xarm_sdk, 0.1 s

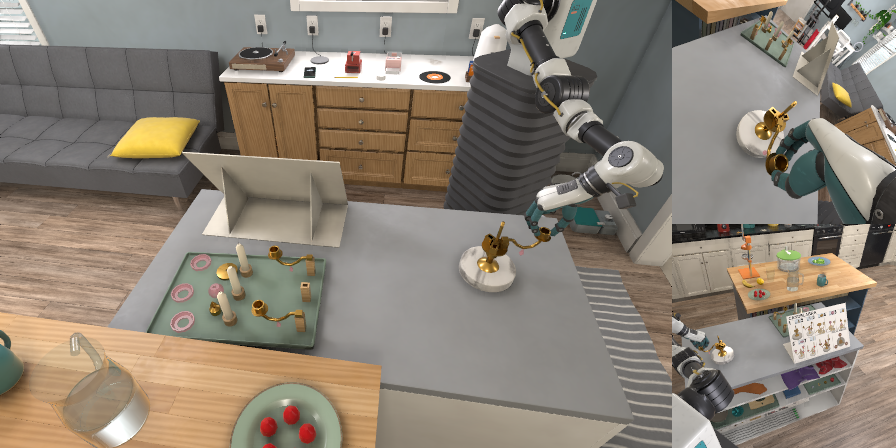R 533 -479 149, 3 3 -100, -65 -76 -4, 20, tips 14 28 124, 23 63 125, 6 63 124, -10 43 56, -22 42 51. Base. Camera 937 -1201 798, -68 29 -68, 42 91 -3
arm.set_servo_cartesian([533.0, -479.1, 148.7, -177.8, -0.3, -40.2])
arm.set_gripper_position(176)
arm.move_thumb(14.3, 28.3, 124.2)
arm.move_index(22.6, 63.5, 124.6)
arm.move_middle(5.9, 62.9, 124.4)
arm.move_ring(-9.8, 42.7, 55.7)
arm.move_little(-22.0, 41.7, 51.2)
base.move(0.0, 0.0, 0.0)

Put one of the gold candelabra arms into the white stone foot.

arm.set_servo_cartesian([532.3, -480.4, 147.8, -177.9, -0.4, -40.2])
arm.set_gripper_position(209)
arm.move_thumb(14.3, 25.7, 124.3)
arm.move_index(22.6, 67.0, 124.6)
arm.move_middle(7.0, 66.4, 124.4)
arm.move_ring(-9.9, 42.0, 56.2)
arm.move_little(-21.5, 41.1, 51.9)
